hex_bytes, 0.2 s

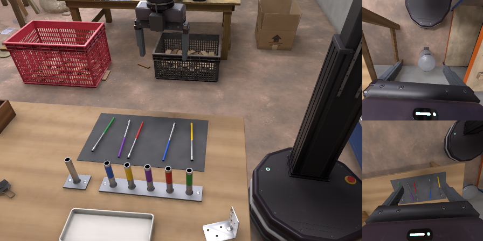R -53 355 658, -1 100 -1, 98 1 -20, 102. L 459 381 315, 0 100 0, 98 0 -19, 110. Camera 558, -1 67 74, 100 2 0

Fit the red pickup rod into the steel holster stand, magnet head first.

6EE74094D8177DD8157078007FF800800800800000
